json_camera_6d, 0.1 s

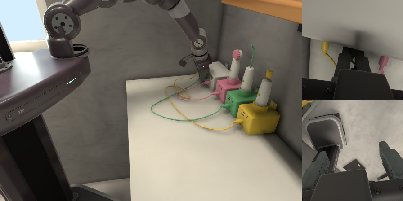R -300 138 210, 4 85 53, -38 50 -78, 94. L 253 -119 1005, 26 62 74, 13 74 -66, 13. Base. Camera 477, -4 -85 -52
{"right": {"position": [-0.300, 0.138, 0.210], "rotation": [0.923, 0.167, -0.347, -0.383, 0.500, -0.777], "gripper": 0.094}, "left": {"position": [0.253, -0.119, 1.005], "rotation": [0.957, -0.265, -0.113, 0.126, 0.739, -0.662], "gripper": 0.013}, "base": [0.000, 0.000, 0.000]}

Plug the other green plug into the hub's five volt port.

{"right": {"position": [-0.298, 0.138, 0.210], "rotation": [0.923, 0.169, -0.346, -0.383, 0.498, -0.778], "gripper": 0.094}, "left": {"position": [0.266, -0.122, 1.005], "rotation": [0.948, -0.287, -0.139, 0.127, 0.739, -0.661], "gripper": 0.000}, "base": [0.000, 0.000, 0.000]}
